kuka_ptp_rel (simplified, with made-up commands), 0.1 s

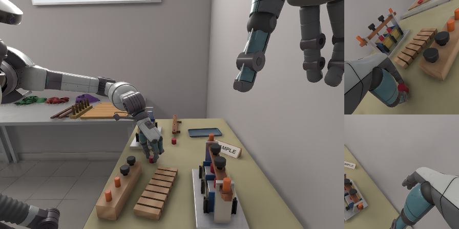R joints 23 110 19 91 105 -64 8, 679 -611 430, 0 0 -100, 100 0 0, 119, tips 21 -14 152, 30 130 154, 6 130 155. L joints 102 33 -87 115 58 -55 26, 616 -98 26, 0 0 -100, -49 87 0, 10, tips 21 -35 153, 23 -77 155, 9 -54 93. Torso joints 405. Base. Camera 446 -784 461, 35 88 -32, 93 -37 -2

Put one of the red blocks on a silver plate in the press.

L: GRIP(0.0)
L: SET_thumb({thumb_x 0.5, thumb_y -5.6, thumb_z -0.9})
L: SET_index({index_x 0.9, index_y 5.5, index_z -1.4})
L: SET_middle({middle_x 0.0, middle_y 0.5, middle_z -2.1})
